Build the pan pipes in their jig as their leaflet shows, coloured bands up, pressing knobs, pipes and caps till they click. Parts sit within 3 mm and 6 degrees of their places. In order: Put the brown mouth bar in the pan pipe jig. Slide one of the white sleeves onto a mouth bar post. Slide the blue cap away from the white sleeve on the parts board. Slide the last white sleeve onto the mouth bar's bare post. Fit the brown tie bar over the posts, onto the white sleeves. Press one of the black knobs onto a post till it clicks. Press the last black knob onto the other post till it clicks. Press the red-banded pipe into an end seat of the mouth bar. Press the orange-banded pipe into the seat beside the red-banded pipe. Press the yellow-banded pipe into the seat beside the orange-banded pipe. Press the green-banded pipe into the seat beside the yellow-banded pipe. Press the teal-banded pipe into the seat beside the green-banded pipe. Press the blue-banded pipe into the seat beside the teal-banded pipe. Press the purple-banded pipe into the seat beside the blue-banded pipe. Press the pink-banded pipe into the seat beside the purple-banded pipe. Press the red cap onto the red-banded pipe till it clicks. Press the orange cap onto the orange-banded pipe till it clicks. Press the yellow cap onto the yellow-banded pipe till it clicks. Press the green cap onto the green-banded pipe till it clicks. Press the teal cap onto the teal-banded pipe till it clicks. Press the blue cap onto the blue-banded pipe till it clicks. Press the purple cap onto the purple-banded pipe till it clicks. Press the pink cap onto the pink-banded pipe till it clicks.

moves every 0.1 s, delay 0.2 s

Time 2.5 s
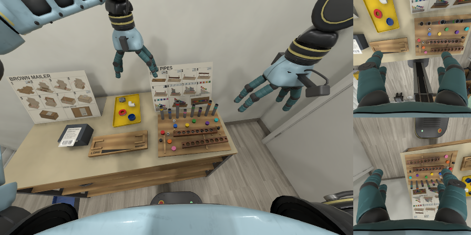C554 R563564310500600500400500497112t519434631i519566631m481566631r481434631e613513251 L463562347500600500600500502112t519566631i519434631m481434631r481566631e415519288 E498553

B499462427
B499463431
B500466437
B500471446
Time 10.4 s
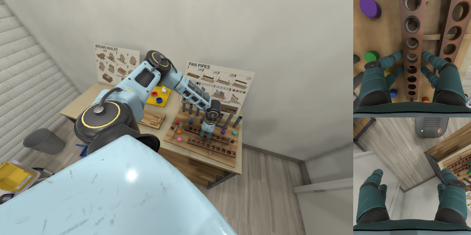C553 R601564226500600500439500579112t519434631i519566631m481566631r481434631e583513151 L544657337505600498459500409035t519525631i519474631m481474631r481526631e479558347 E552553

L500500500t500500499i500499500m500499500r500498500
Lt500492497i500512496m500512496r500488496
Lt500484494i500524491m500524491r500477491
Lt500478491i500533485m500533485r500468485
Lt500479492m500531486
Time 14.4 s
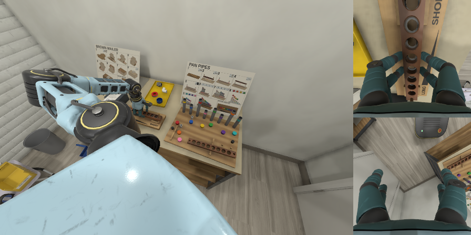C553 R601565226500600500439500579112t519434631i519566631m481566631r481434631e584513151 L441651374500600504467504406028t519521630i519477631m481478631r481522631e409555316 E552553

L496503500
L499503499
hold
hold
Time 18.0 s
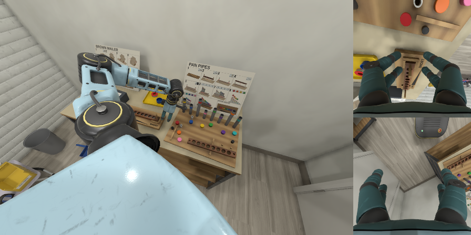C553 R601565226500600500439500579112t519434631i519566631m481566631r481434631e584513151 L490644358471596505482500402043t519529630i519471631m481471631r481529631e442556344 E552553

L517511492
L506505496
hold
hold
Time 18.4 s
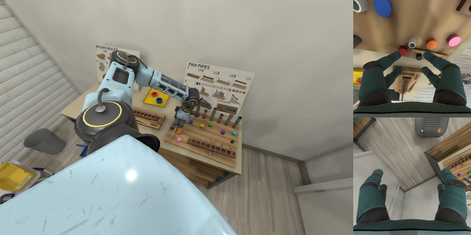C553 R601565226500600500439500579112t519434631i519566631m481566631r481434631e583513151 L501649354469595505484500401043t519529630i519471631m481471631r481529631e453558347 E552553

hold
hold
hold
hold
L499499500
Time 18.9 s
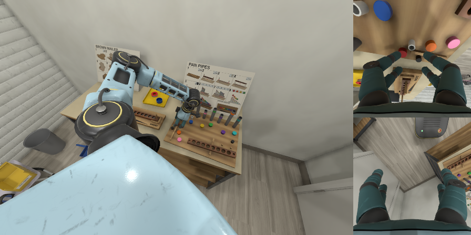C553 R601565226500600500439500579112t519434631i519566631m481566631r481434631e584513151 L502649354470595505484500401043t519529630i519471631m481471631r481529631e453558347 E552553

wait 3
L499505500t500490500i500510500m500510500r500490500
L499510500t500496500i500507499m500508499r500492499
L500514500i500503500m500503500r500496500
L500514500t500496500i500504500m500504500r500495500
L500513500t500496501
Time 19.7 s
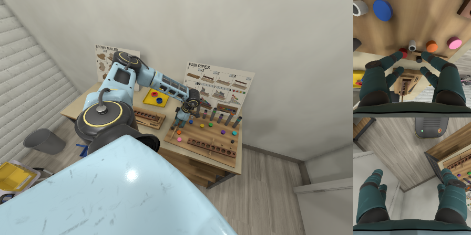C553 R601565226500600500439500579112t519434631i519566631m481566631r481434631e584513151 L502652354469595505484500401031t519524631i519477630m481477631r481523631e454559347 E552553

L499510499
L499506499t500497499i500506499m500506499r500494499
Lt500488496i500518494m500518494r500482494
Lt500495499i500505499m500505499r500495499
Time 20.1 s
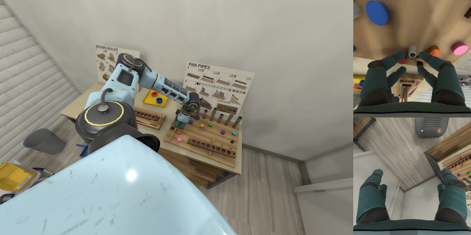C553 R601565226500600500439500579112t519434631i519566631m481566631r481434631e583513151 L502656354469595505484500401025t519521631i519480631m481480631r481519631e456560347 E552553

Lt500502501i500497501m500496501r500504501
Li500493503m500491503
Lt500504501i500494502
Lt500496501i500503501m500503501r500497501
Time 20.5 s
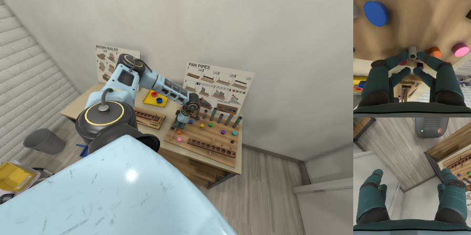C553 R601565226500600500439500579112t519434631i519566631m481566631r481434631e583513151 L502657354470595505484500401015t519516630i519485629m481488629r481512629e456560347 E552553

L499501499t500496500m500504500r500496500
Lt500495500i500506500r500496500
L499501499t500495500i500506500m500505500r500496500
Lt500497499i500504498m500503499r500497499
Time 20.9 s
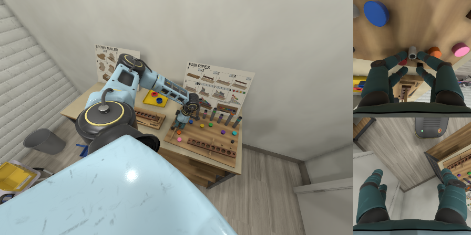C553 R601565226500600500439500579112t519434631i519566631m481566631r481434631e583513151 L502657354470595505484500401015t519516631i519485631m481485631r481515631e456560347 E552553

Lt500494497i500509496m500508497r500492497
Lt500491495i500515493m500512494r500488494
L499499500t500491496
L499496500t500491497m500508497r500492497
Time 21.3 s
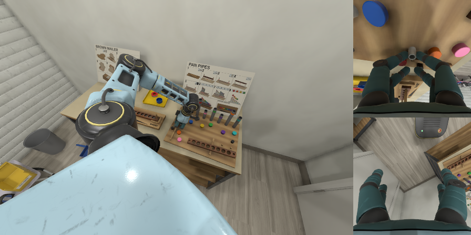C553 R601565226500600500439500579112t519434631i519566631m481566631r481434631e583513151 L502657354470595505484500401011t519514631i519486631m481490629r481509629e456561347 E552553

L499488499i500515494
L496478500
L486468503500499500500
L472461506500497500500
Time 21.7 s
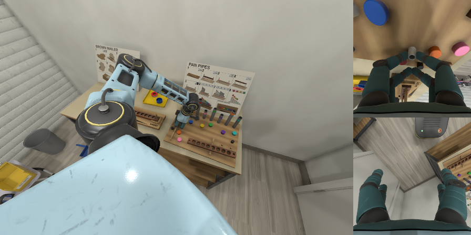C553 R601565226500600500439500579112t519434631i519566631m481566631r481434631e583513151 L501656354469595505484500401010t519513630i519487631m481494628r481506628e455560347 E552553

L457457510500494500500
L446457512500492500500
L438462514500491501500
L434469515499490501500
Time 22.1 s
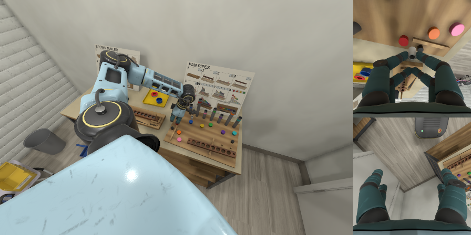C553 R601565226500600500439500579112t519434631i519566631m481566631r481434631e583513151 L493643356470595504487500401010t519513630i519487631m481494628r481506628e442556344 E552553

L435482516499492501500
L439495514500494501500
L452506510500496502500e477502477
L468511507
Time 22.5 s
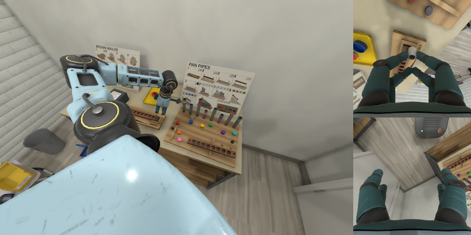C553 R601565226500600500439500579112t519434631i519566631m481566631r481434631e584513151 L472632362471596500498500400010t519513630i519487631m481494628r481506628e422554332 E552553

L484510503
hold
L498501499
hold
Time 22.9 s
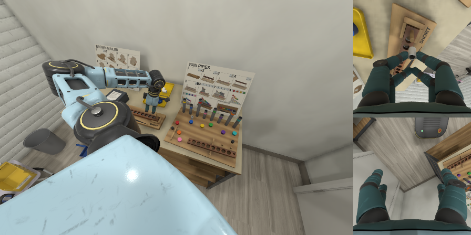C553 R601565226500600500439500579112t519434631i519566631m481566631r481434631e584513151 L459635365469595499501499400010t519513630i519487631m481494628r481506628e416554326 E552553

hold
hold
L508500499501500499500
L515501499501500498500
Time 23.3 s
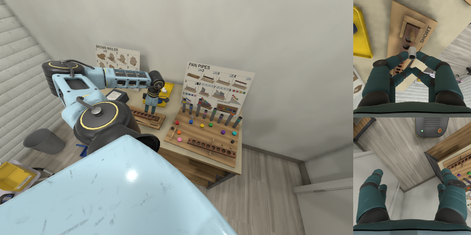C553 R601565226500600500439500579112t519434631i519566631m481566631r481434631e584513151 L458635365469595499501500400010t519513630i519487631m481494628r481506628e416554326 E552553

L515503498501500498500
L508506498
L502508499
L500510499
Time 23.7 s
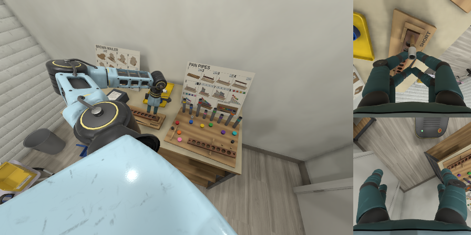C553 R601565226500600500439500579112t519434631i519566631m481566631r481434631e584513151 L462636365471596500501501400010t519513630i519487631m481494628r481506628e418554328 E552553

L499518499
L499525499
L500525499
L500518499
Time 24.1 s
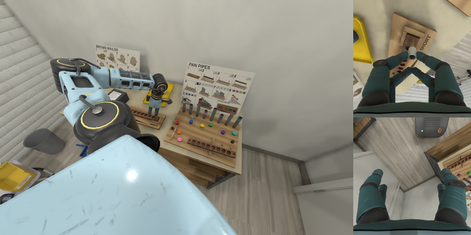C553 R601565226500600500439500579112t519434631i519566631m481566631r481434631e584513151 L463641365471596500501501400010t519513630i519487631m481494628r481506628e420554330 E552553

L500512499
L499508499
hold
hold
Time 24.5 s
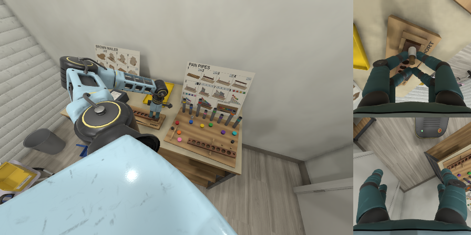C553 R601565226500600500439500579112t519434631i519566631m481566631r481434631e584513151 L463648365471596500501501400010t519513630i519487631m481494628r481506628e422555332 E552553

L500500499
hold
hold
hold
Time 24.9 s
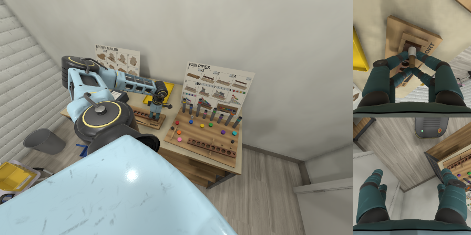C553 R601565226500600500439500579112t519434631i519566631m481566631r481434631e584513151 L463649365471596500501501400010t519513630i519487631m481494628r481506628e423555332 E552553

Lt500493498i500511496m500505498r500495498
L499500499t500498499i500504498m500502499r500498499
Lt500501500i500499500m500499500r500501500
L500497499t500503500i500497500m500497500r500503500
L500487499t500505500i500495500m500495500r500505500
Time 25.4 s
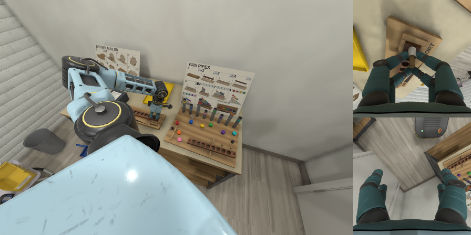C553 R601565226500600500439500579112t519434631i519566631m481566631r481434631e584513151 L463649365471596500501501400012t519514631i519486631m481493628r481506629e423555333 E552553

L502475499500498499500t500515500i500486500m500484502r500517502
L510463498500490498500t500511500i500488500m500483502r500517502
L520458497500479497500m500485502r500515502
L534465496501466497500i500497500
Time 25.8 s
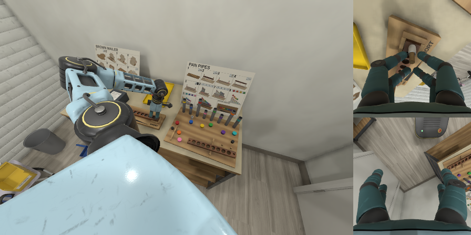C553 R601565226500600500439500579112t519434631i519566631m481566631r481434631e584513151 L463644365472596500503501400029t519523631i519478631m481485630r481516630e420554330 E552553

L545476496501457496500
L550489495502452495500
L549498494502450495500
L547505494504449495500m500499500r500501500
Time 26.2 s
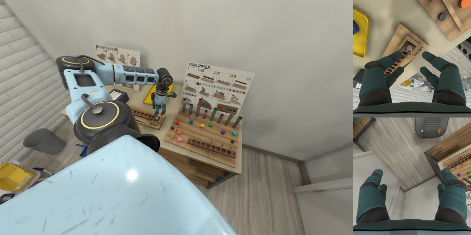C553 R601565226500600500439500579112t519434631i519566631m481566631r481434631e584513151 L474633364477597492536501407039t519527631i519473631m481474631r481526631e423554333 E552553

L545509494504449496500
L545512493505449496500
L545515494506449497500
L547519493506450498500e528501514
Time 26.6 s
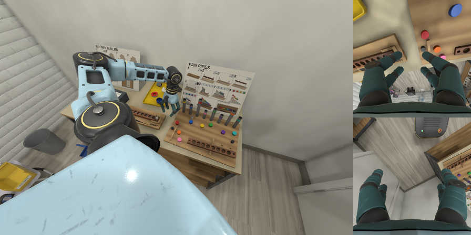C553 R601565226500600500439500579112t519434631i519566631m481566631r481434631e584513151 L491634362489598485583501445039t519527631i519472631m481473631r481527631e432554339 E552553

L549522493506451498500e534500515
L551527493506457499500
L551531493505464499500
L542529494504478499500
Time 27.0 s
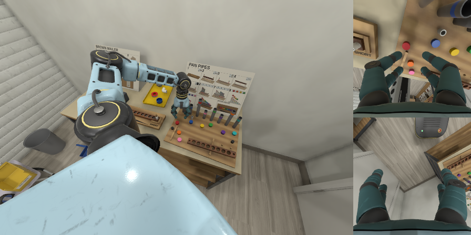C553 R601565226500600500439500579112t519434631i519566631m481566631r481434631e584513151 L510642359500599489599501510039t519527631i519473631m481473631r481527631e446555345 E552553

L530523495502489499500
L516513497
hold
hold
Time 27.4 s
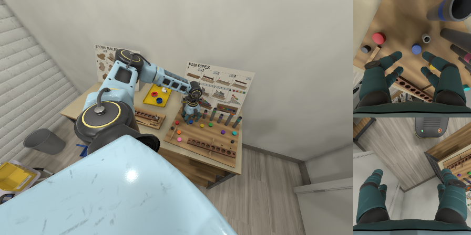C553 R601565226500600500439500579112t519434631i519566631m481566631r481434631e583513151 L523651358502600493594501535039t519527631i519473631m481473631r481527631e456557347 E552553

hold
hold
L500511500t500497500i500503500m500503500r500497500
L500520499500501500500i500505499m500505499r500495499
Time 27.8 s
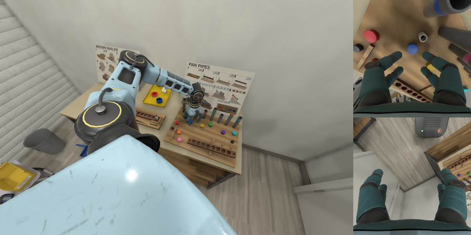C553 R601564226500600500439500579112t519434631i519566631m481566631r481434631e583513151 L525652358503600493593500536039t519527631i519473631m481473631r481527631e459558347 E552553

L500521499i500503500m500503500r500497500
L499515499t500497500i500506499m500505499r500495499
L499508500501500500500t500501500i500500501m500499500r500501500
L499503499t500500501i500499500m500500501r500500501
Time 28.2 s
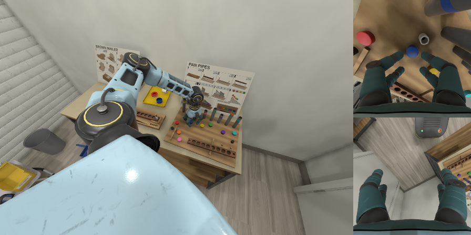C553 R601565226500600500439500579112t519434631i519566631m481566631r481434631e583513151 L525657358502600493594500535033t519525631i519476631m481476631r481524631e461560347 E552553

Lm500499501r500501501
Li500499500
hold
Lt500493499i500505500m500505500r500495500
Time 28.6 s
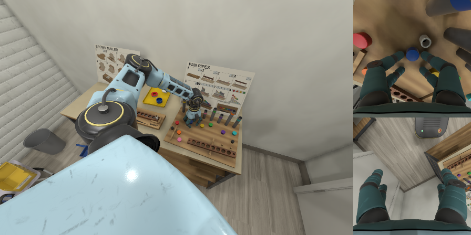C553 R601565226500600500439500579112t519434631i519566631m481566631r481434631e583513151 L525659358502600494594500535032t519524632i519476631m481476631r481524631e462561347 E552553

L500500499
Li500505500m500505500r500494500
Lt500495500i500505500m500505500r500494500
L500500499t500498499i500503499m500503499r500497499
Lt500495498i500509497m500508497r500493497
